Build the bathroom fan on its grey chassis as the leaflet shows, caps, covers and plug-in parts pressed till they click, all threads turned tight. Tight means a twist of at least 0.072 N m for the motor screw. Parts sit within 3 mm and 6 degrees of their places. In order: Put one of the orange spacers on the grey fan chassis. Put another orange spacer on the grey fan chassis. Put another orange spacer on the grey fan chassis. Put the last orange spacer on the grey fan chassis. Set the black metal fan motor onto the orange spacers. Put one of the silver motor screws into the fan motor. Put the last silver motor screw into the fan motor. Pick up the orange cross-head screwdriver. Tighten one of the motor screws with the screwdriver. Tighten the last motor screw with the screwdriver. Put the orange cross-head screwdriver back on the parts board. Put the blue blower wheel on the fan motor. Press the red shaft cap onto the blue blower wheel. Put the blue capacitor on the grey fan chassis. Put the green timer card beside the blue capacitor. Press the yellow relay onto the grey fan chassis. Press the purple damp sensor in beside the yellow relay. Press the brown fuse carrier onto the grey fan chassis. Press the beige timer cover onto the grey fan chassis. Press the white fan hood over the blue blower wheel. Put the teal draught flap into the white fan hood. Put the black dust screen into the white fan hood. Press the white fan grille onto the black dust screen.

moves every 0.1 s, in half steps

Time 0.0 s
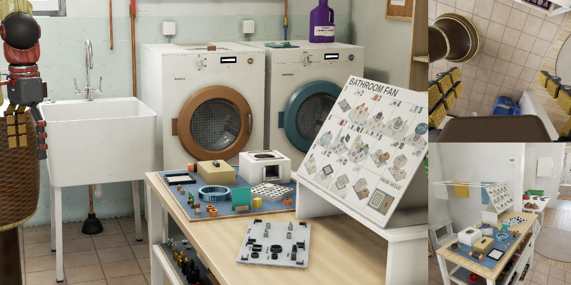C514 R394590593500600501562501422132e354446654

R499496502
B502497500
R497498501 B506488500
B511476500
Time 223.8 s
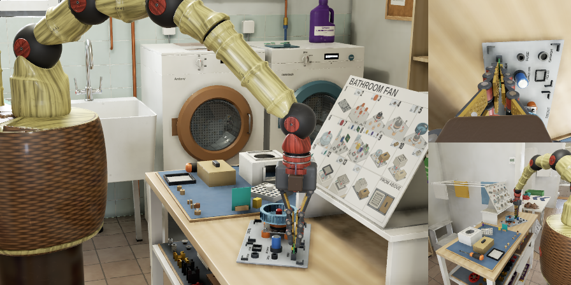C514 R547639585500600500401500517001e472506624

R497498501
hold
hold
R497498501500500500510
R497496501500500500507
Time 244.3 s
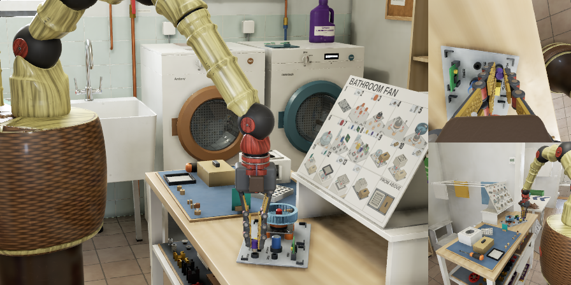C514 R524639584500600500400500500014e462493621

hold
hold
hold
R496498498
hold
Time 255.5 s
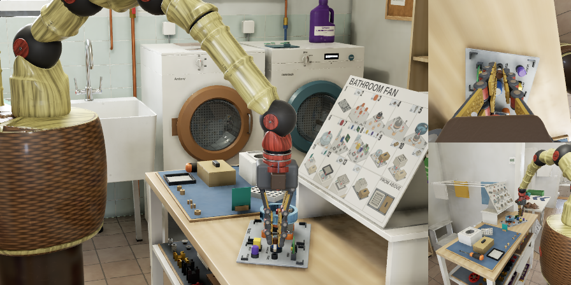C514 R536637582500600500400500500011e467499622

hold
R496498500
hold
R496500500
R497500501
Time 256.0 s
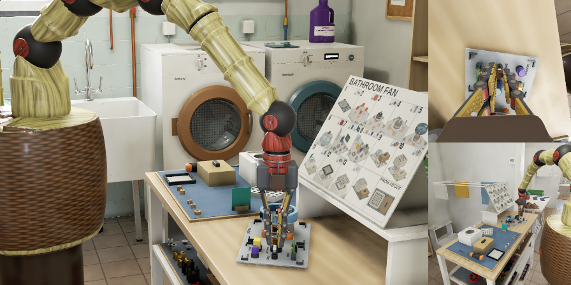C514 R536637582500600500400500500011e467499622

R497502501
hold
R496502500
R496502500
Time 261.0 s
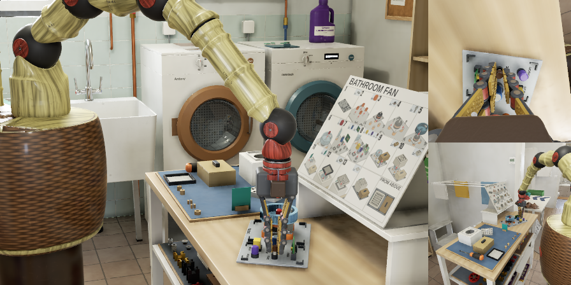C514 R536641582500600500400500500011e468502621

hold
R497498501501500498511
R497496501
hold
hold
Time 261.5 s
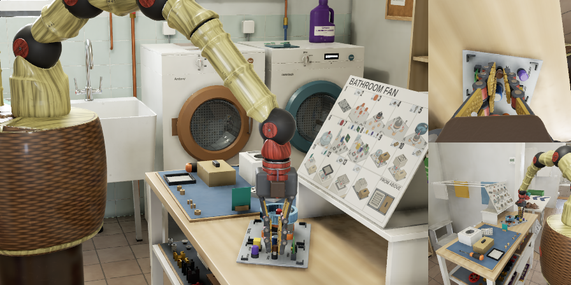C514 R536641582500600500400500500017e467502621

hold
hold
hold
hold
R497478501
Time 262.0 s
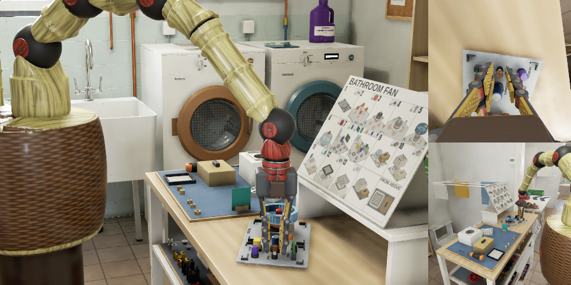C514 R536641582500600500400500500022e467501621

R496458503
R493438514
R488434530500498500500
R486440553
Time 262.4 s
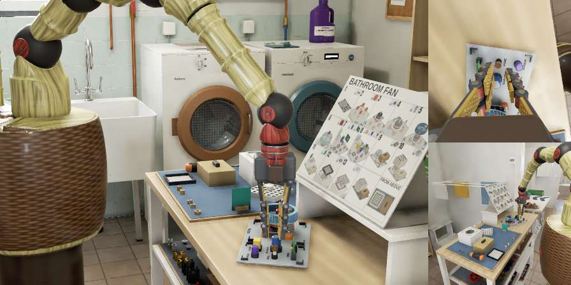C514 R535631585501600500400501500022e465492624

R482452571500496500500
R477466591501494503500
R474476603501494503500
R472486611502494501500
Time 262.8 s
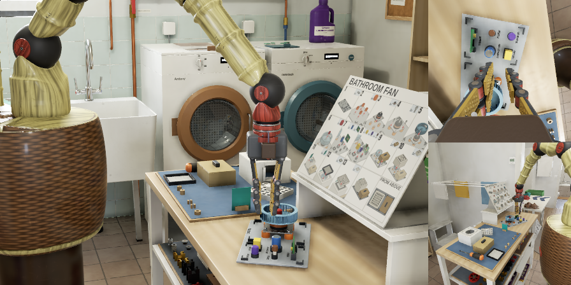C514 R531624602500600499400500496022e462481634

R471492612502492501500
R472494611502492501500
R473496609502494501500
R472496611502494501500
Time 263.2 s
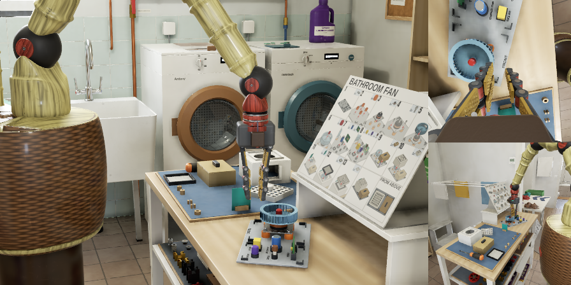C514 R526623626500600499400500491022e460474647

R472496611502492501500
R472496611502492501500
R470496610503494499500
R472496611503494499500
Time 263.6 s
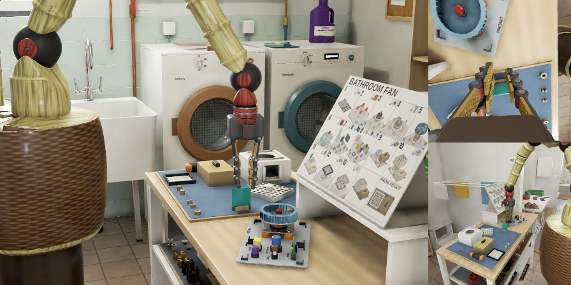C514 R520623649500600499401500486022e457470659

R472496611502494501500
R472496611502494501500
R472496611502494501500
R473494609503492499500
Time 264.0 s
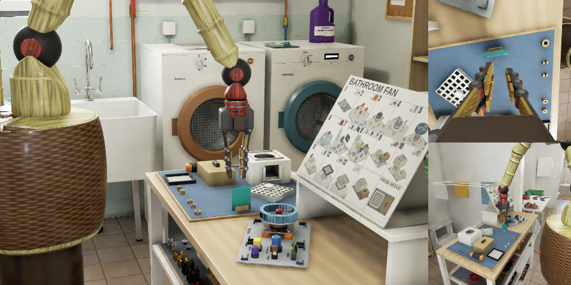C514 R515623672500600499402500482022e455467672

R472496611502492501500
R472496611502494501500
R472496611502494501500
R472496611503494499500
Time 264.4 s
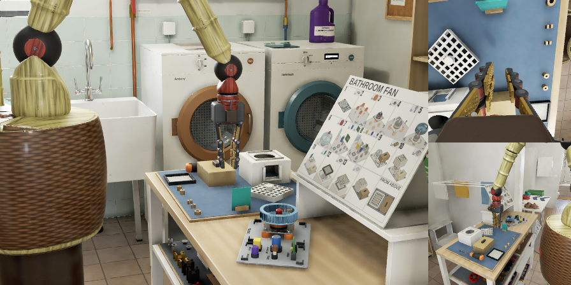C514 R510623695500600499403500477022e452466685

R472496611503492499500
R472496611502492501500
R472498611502494501500
R474502607502494501500
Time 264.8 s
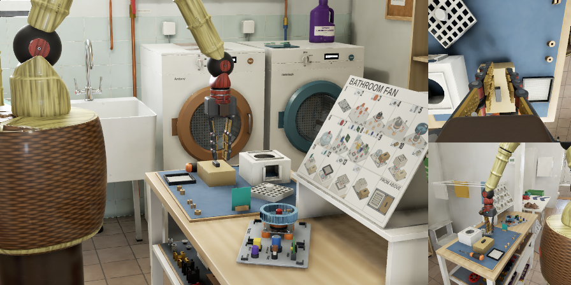C514 R505623718500600499404500472022e449467698

R476508597503494499500
R482514571503496499500
R489518541
R495512515
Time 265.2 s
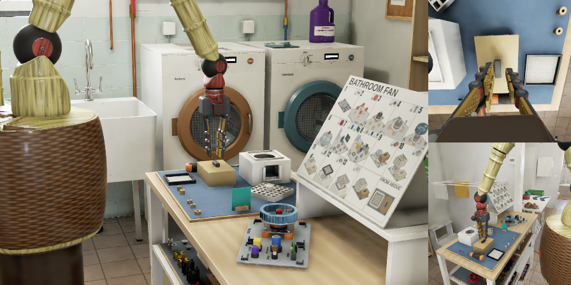C514 R501626734500600499405500469022e448470707

R498502504
hold
hold
hold
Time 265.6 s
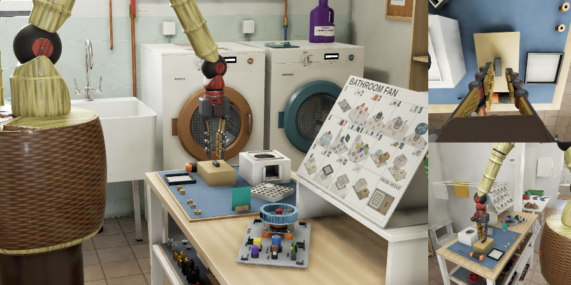C514 R501626734500600500405500469022e448470707

hold
R501498498
hold
hold
hold
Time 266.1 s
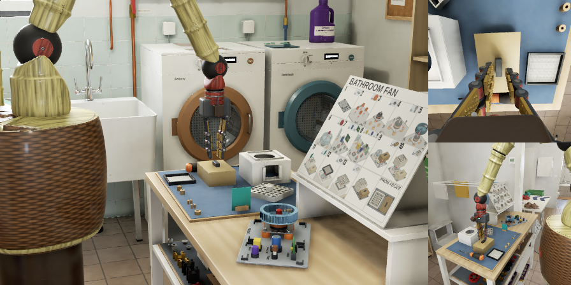C514 R501627734500600500405500469022e449470707

R503510495
R505524494500500500478
R503532493
R502526496
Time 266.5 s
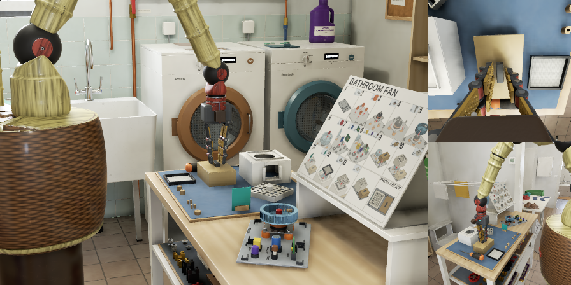C514 R502632733500600500405500469022e451474708

R496514498
hold
hold
hold
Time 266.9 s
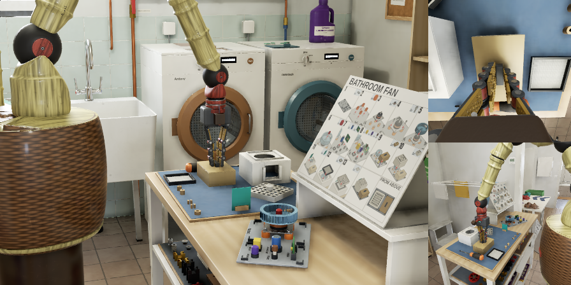C514 R502633733500600500405500469014e452475708

hold
hold
hold
hold
R499494497
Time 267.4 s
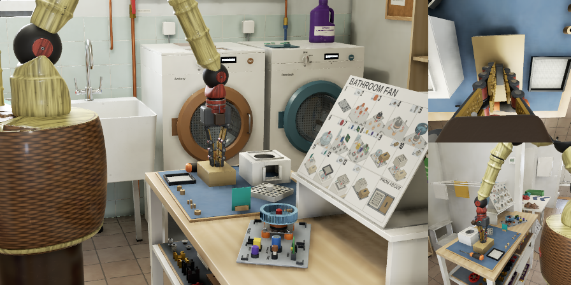C514 R502633734500600500405500469013e452475708

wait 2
R498496499
hold
R498492499
R499478497
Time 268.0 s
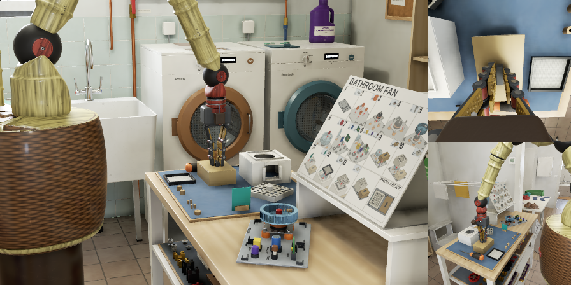C514 R502632733500600500405500469013e452475708

R500458496
R501438483500498500500
R503428466500494500500
R509430449500490500500
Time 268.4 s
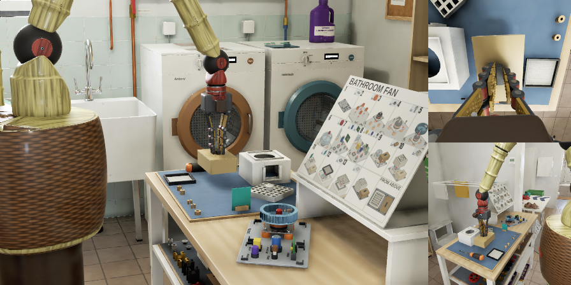C514 R503620729501600501406501466013e447467704

R514442433499488502500
R521458415499482502500
R525470401497478501500
R525480390497476501500
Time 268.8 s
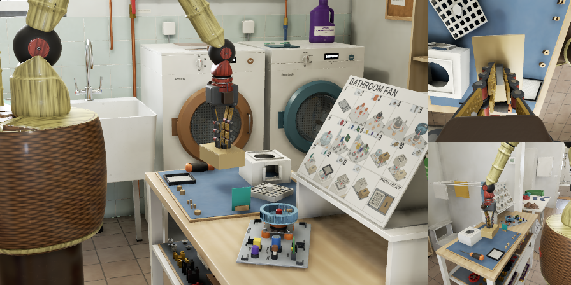C514 R507612711500600501411500454013e445461693

R525486386498476499500
R523492385498476499500
R523494387498476499500
R524492388498476499500
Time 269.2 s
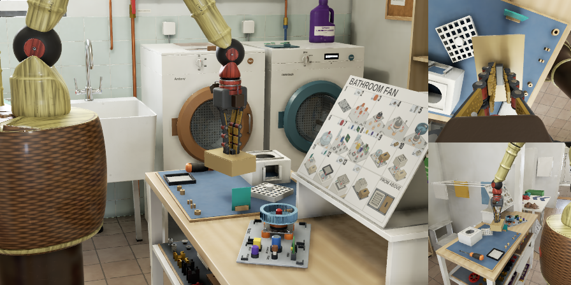C514 R513611687500600501421501439013e447460681

R524492388498476499500
R524492388496476498500
R524492388496476498500
R524490388498476499500
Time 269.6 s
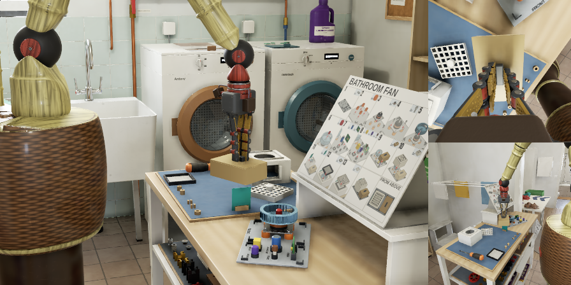C514 R518610664500600501432501426013e450460669

R524492388497474501500
R524492388497474501500
R524492388496476498500
R524492388496476498500
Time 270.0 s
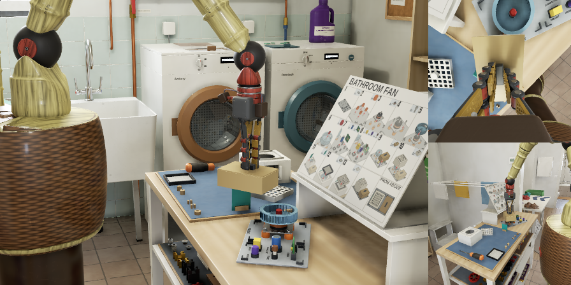C514 R524609640500600501447501415013e452463657

R522492389498476499500
R522492389498476499500
R524490388498476499500
R524492388498476499500
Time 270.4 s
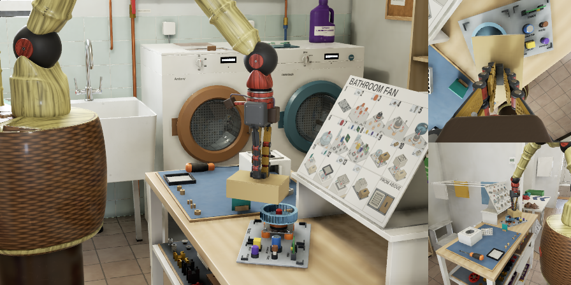C514 R529608617499600501463501407013e455468645

R523494391498476499500
R521504399498478499500
R520516412496480498500
R515534427496484498500
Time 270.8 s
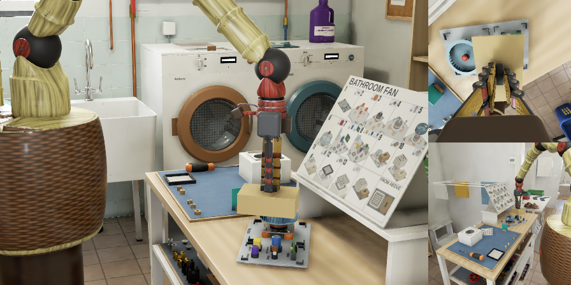C514 R534611596499600501478501403013e459476634

R512548442498488499500
R507564457499492497500
R504574473499496497500
R499566488
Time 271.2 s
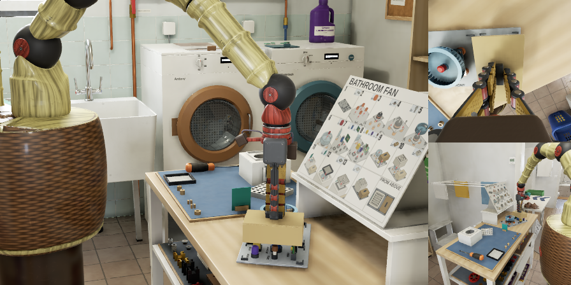C514 R536625588500600501483501401013e463487627

R499546497498500499500
R497522501
hold
hold
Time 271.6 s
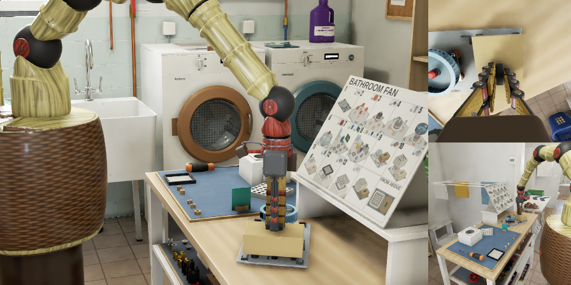C514 R536630587500600500483500401013e465492626

hold
hold
hold
R496496503
hold
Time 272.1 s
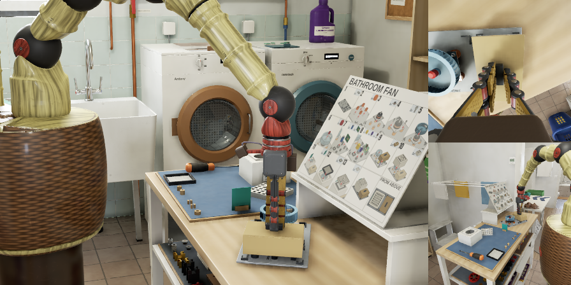C514 R536630588500600500483500402013e465492626

R496496503
hold
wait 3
R497498501
R497502501
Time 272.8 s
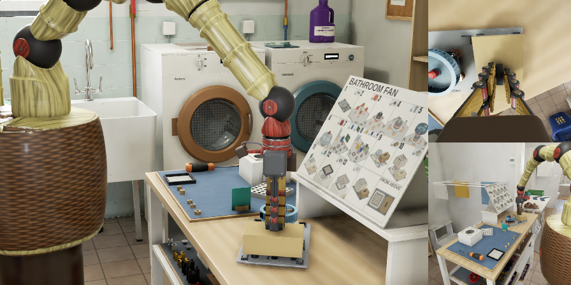C514 R536630588500600500483500402013e465492626

R497502501
R497500501
R497500501
R496502503
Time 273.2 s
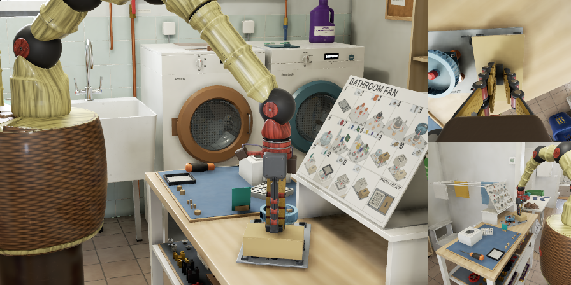C514 R536631588500600500483500402013e466493626

R497502501
R497502501
R497502501
R497504501
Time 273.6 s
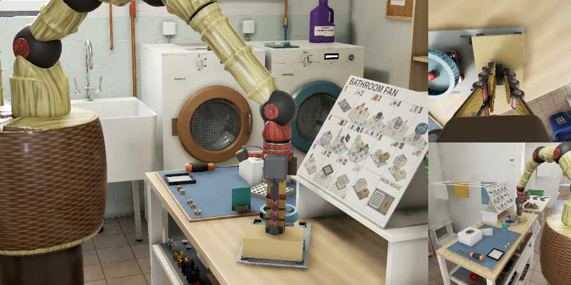C514 R536632588499600500483500401013e466494625

R497496501
hold
hold
hold
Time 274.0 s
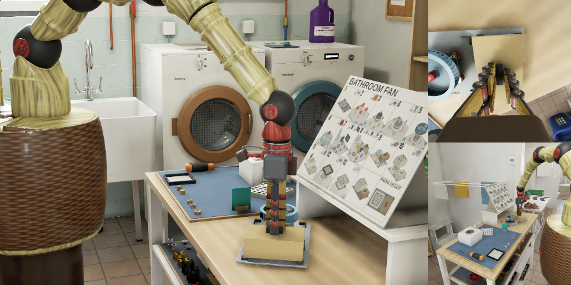C514 R536632588500600500483500401013e466494626

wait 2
R496496500
hold
R496498500
R496498500
hold
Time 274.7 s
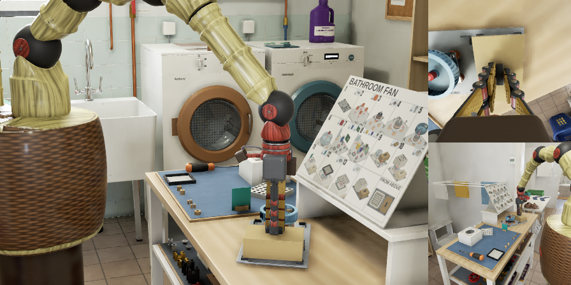C514 R536632588501600500483500402013e466493625

R496498500
hold
hold
R497494501
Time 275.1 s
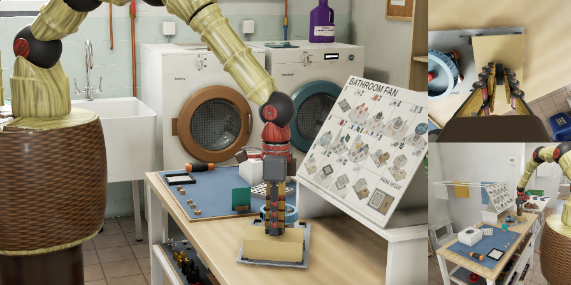C514 R536633588500600500483500402013e466494625

R499498502
R499502502
hold
hold
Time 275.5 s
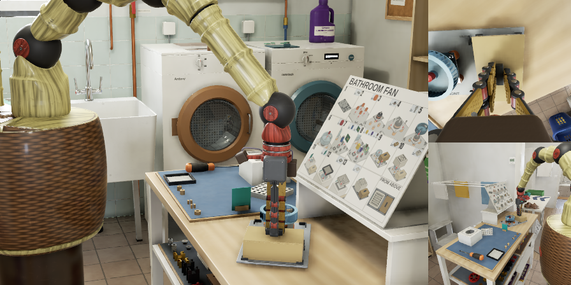C514 R536633588500600500483500402013e466494625

hold
R496500500
R495504502
R495508502
R495512502
R495514502
R495518502
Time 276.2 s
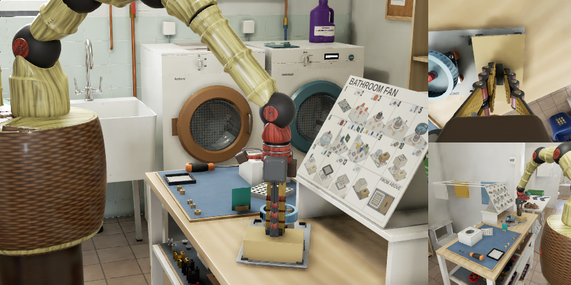C514 R536633588500600500483500402013e467495625

R494522504
R492526503
R492528503
R491532505
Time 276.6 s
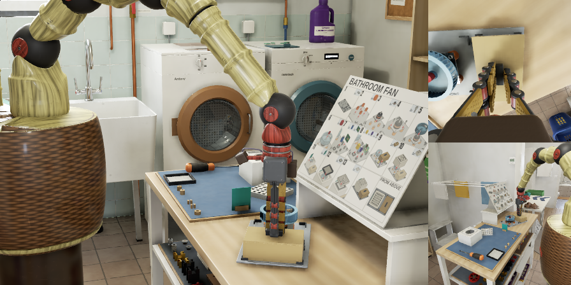C514 R536634588500600500483500402013e467496625

R498498499500500500500
R497496501
hold
hold
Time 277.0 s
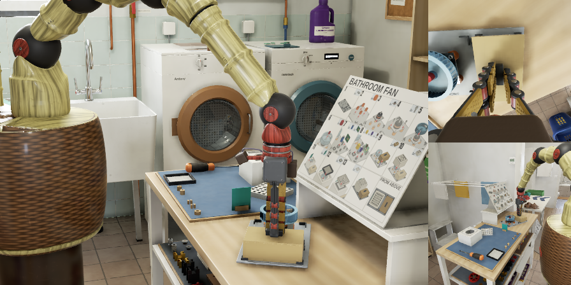C514 R536634588500600500483500402013e466495625

hold
hold
R496496503500500500510
R497496501501500498508
hold
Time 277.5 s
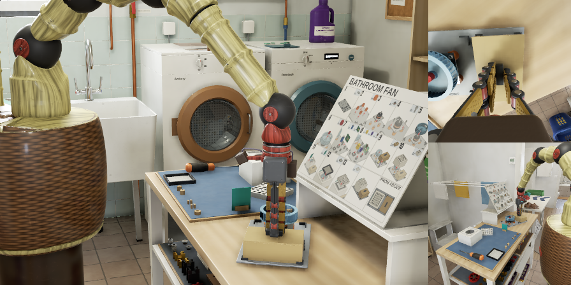C514 R536634588500600500483500402015e466495625

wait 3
R496496500
hold
hold
R497496501
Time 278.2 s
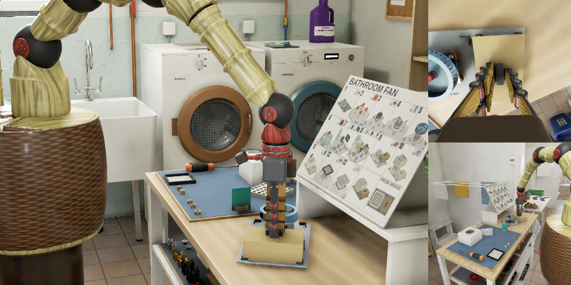C514 R536634588500600500483500402021e466494625

hold
R497494501
R497478501
R496462505500500500540
R492452525500504500540
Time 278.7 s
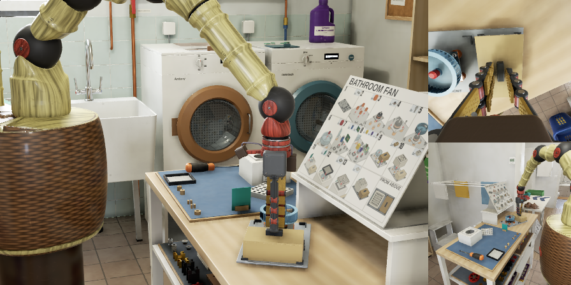C514 R536629589500600500482500402021e465492626

R488454549500510500540
R484460581500516500540
R483470602500520500540
R480482612501522503540
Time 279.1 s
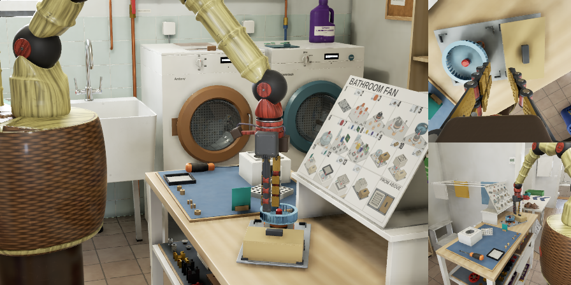C514 R533622606501600500471500404036e462481635

R482488613502524501540
R485492612502526501540
R486492613502526501540
R488492614502524501540
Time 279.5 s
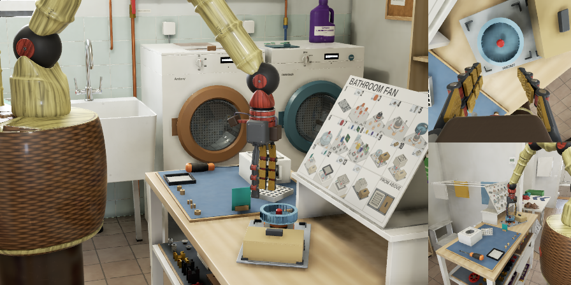C514 R530621630500600500454500411072e461475648

R490492615503524499539
R494492616503524499500
R494492615502524501500
R497492614502524501500
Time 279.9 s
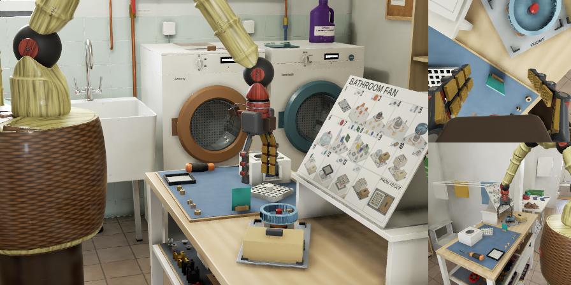C514 R530620654500600499439499421106e461472661

R501492615502524501500
R503492616503524499500
R505490615503524499500
R506490613503524499500
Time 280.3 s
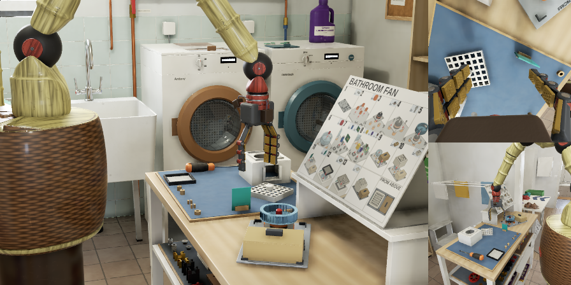C514 R531619678500600499426500433106e461471674

R508492614503524499500
R508492614502524501500
R511492613502524501500
R515492613503522499500
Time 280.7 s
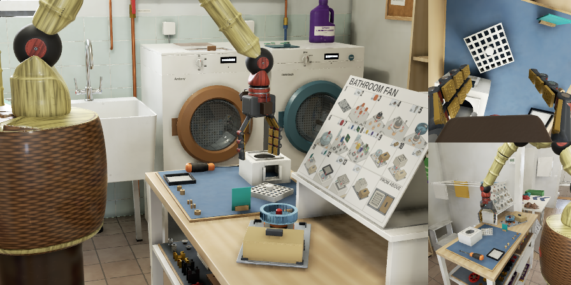C514 R534618702500600499415499448106e462473686

R516492611503522499500
R518494612503524499500
R520496611501524498500
R520504607501524498500
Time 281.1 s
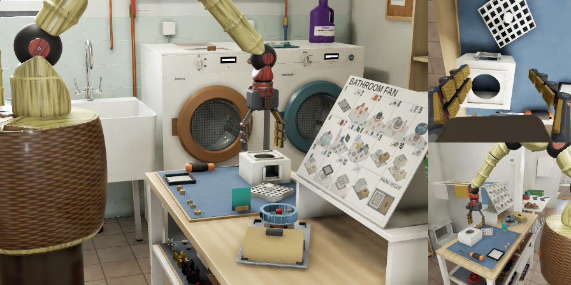C514 R539618725500600499407500463106e463478699

R518512597502520501500
R512522568503512499500
R507526537503506499500
R501516512
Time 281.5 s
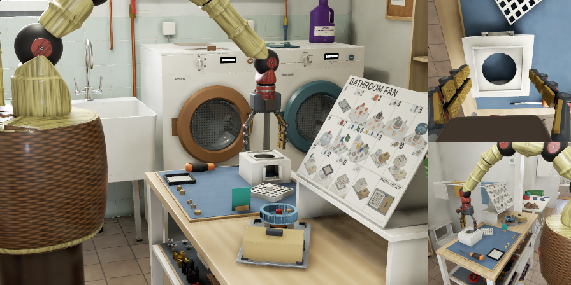C514 R542623738499600499404499471106e466486707

hold
hold
hold
R496504498
